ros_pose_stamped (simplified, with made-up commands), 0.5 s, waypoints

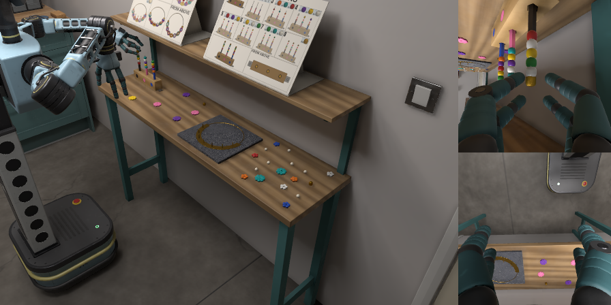R 251 -350 1071, 0 0 -100, 0 100 0, 112, tips 19 -66 131, 19 66 131, -19 66 131, -19 -66 131. L 651 166 970, 53 -69 -50, 79 61 0, 26, tips 18 21 131, 19 -21 131, -19 -20 131, -19 20 131. Base. Camera -286 -1594 1706, 54 61 -58, 75 -66 1
right_pose: {position: {x: 0.2515, y: -0.3502, z: 1.0712}, orientation: {x: -0.001, y: -1.000, z: -0.002, w: 0.002}}
right_gripper: {position: 0.1117}
right_thumb: {thumb_x: 0.0185, thumb_y: -0.0659, thumb_z: 0.1311}
right_index: {index_x: 0.0186, index_y: 0.0657, index_z: 0.1312}
right_middle: {middle_x: -0.0186, middle_y: 0.0657, middle_z: 0.1312}
right_ring: {ring_x: -0.0186, ring_y: -0.0658, ring_z: 0.1312}
left_pose: {position: {x: 0.6505, y: 0.1658, z: 0.9697}, orientation: {x: 0.383, y: 0.775, z: -0.221, w: 0.451}}
left_gripper: {position: 0.0258}
left_thumb: {thumb_x: 0.0182, thumb_y: 0.0212, thumb_z: 0.1310}
left_index: {index_x: 0.0186, index_y: -0.0208, index_z: 0.1313}
left_middle: {middle_x: -0.0186, middle_y: -0.0203, middle_z: 0.1312}
left_ring: {ring_x: -0.0186, ring_y: 0.0203, ring_z: 0.1309}
base: {forward: 0.0000, left: 0.0000, turn_left: 0.000}

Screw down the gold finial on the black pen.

right_pose: {position: {x: 0.2507, y: -0.3505, z: 1.0714}, orientation: {x: -0.001, y: -1.000, z: -0.002, w: 0.002}}
right_ring: {ring_x: -0.0186, ring_y: -0.0657, ring_z: 0.1312}
left_pose: {position: {x: 0.6455, y: 0.1647, z: 0.9722}, orientation: {x: 0.136, y: 0.849, z: -0.079, w: 0.505}}
left_thumb: {thumb_x: 0.0180, thumb_y: 0.0211, thumb_z: 0.1311}
left_middle: {middle_x: -0.0186, middle_y: -0.0205, middle_z: 0.1312}
left_ring: {ring_x: -0.0186, ring_y: 0.0205, ring_z: 0.1310}
base: {forward: 0.0000, left: 0.0001, turn_left: 0.000}
